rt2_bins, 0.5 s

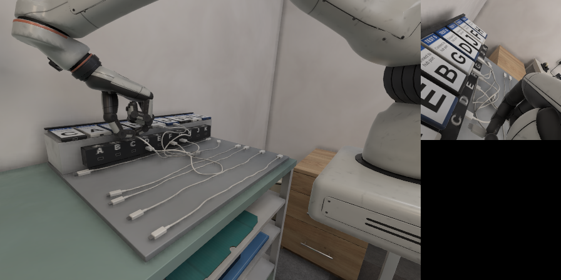R 628 242 100, -6 -12 -99, -11 -98 13, 0, tips 23 58 155, 26 75 157, 9 64 89, -14 61 80, -31 59 72. Base. Camera 123 526 254, 62 -74 -27, -76 -65 5

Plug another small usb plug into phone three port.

0 144 124 127 128 128 125 255 127 127 129 128 129 129 128 128 128 128 128 128 128 128 128 128 128 128
